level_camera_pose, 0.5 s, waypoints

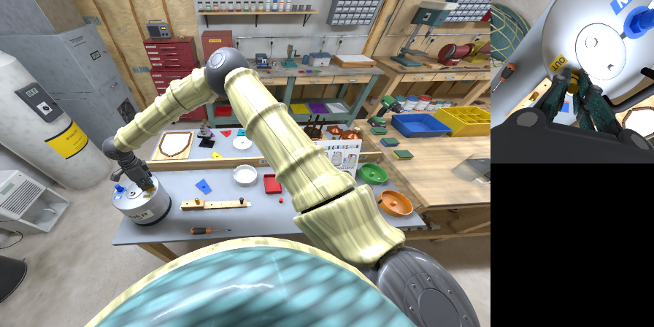R -459 632 436, 0 100 1, -56 0 83, 15. Base. Head -20 48. Camera 860, 0 74 67, 100 0 0
R385658359500600501444500583015 B500500500 E500500

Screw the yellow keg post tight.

R385658359499600501548500588010 E501500
